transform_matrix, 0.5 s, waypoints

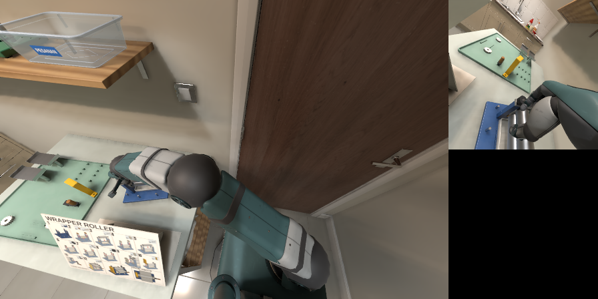R 201 687 163, 0 0 -100, 22 97 0, 20, tips 15 22 125, 14 71 125, 6 43 74. Base. Camera 13 188 804, 59 13 -80, 21 -98 0
matrix: -0.975 0.224 -0.001 0.201 0.224 0.975 0.002 0.687 0.002 0.002 -1.000 0.163; gripper: 0.020; thumb: 0.015 0.022 0.125; index: 0.014 0.071 0.125; middle: 0.006 0.043 0.074
base: 0.000 0.000 0.000

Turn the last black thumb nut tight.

matrix: -0.980 0.197 0.000 0.187 0.197 0.980 0.003 0.711 0.001 0.002 -1.000 0.162; index: 0.015 0.070 0.126; middle: 0.006 0.043 0.073
base: 0.000 0.000 0.001
